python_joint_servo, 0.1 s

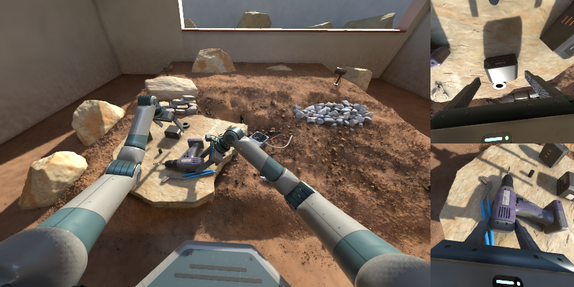R joints 48 11 -50 90 -117 79 -35, 617 112 235, 5 62 -78, 100 1 7, 67. L joints 55 16 -10 64 24 -87 172, 869 323 287, 49 -10 -86, 19 98 0, 128. Torso joints 86. Camera 138 5 818, 74 4 -67, 5 -100 0
right.servo_j([0.836, 0.188, -0.870, 1.579, -2.035, 1.381, -0.611])
right.gripper.move(0.067)
left.servo_j([0.954, 0.276, -0.179, 1.124, 0.425, -1.521, 3.006])
left.gripper.move(0.128)
torso.move(0.086)

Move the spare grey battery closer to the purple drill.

right.servo_j([0.836, 0.190, -0.871, 1.583, -2.033, 1.379, -0.621])
right.gripper.move(0.057)
left.servo_j([0.956, 0.274, -0.180, 1.116, 0.422, -1.517, 3.008])
